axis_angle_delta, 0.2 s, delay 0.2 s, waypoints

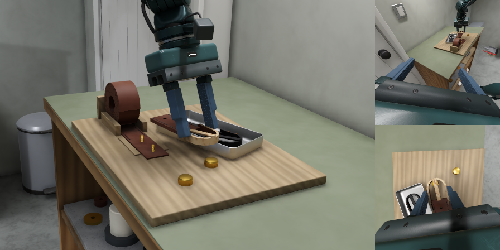R 427 -422 74, 2 -38 -92, -100 -4 0, 46. L 352 161 217, 49 -80 -33, -85 -36 -38, 110. Base. Camera -15 -941 329, 59 73 -35, 78 -62 4

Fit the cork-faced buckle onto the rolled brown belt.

right position: -1.0 1.6 -0.9; rotation: 0.00 0.00 -1.00 11.9; gripper: 3.5
left position: 0.0 0.0 0.0
base: 0.0 0.0 0.0
